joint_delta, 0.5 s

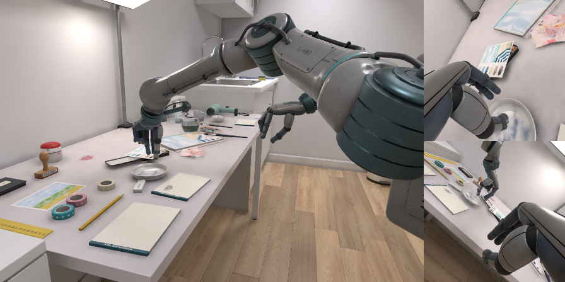R joints 102 37 72 93 -56 -25 -15, 599 43 117, 17 32 -93, 44 82 37, 17, tips 15 32 122, 21 64 123, 4 64 123, -12 65 120, -28 66 108. L joints 112 -6 -45 63 -116 45 121, 713 377 63, -1 0 -100, -99 -14 1, 34, tips 15 -23 122, 23 -73 123, 6 -72 123, -8 -31 78, -18 -33 70. Torso joints 664. Camera -156 503 340, 91 -33 -27, -34 -94 1

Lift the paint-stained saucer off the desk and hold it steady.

R500500500500500500500501t500500500i500500500m500500500r500500500l500500500 L499467510578556425541501t500500500i500500500m500500500r500500499l500500500
